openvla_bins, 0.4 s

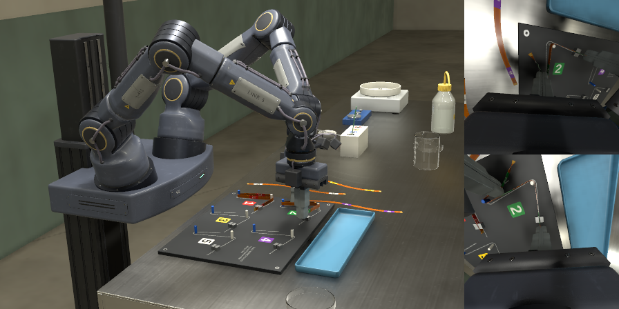R 160 133 1483, 5 95 29, 80 14 -59, 0. L 156 111 1592, -9 100 -3, -36 -6 -93, 0. Base. Camera 1454, -4 -96 -29

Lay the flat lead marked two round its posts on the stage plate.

126 128 129 128 130 129 0 128 128 128 128 128 128 0 128 128 128
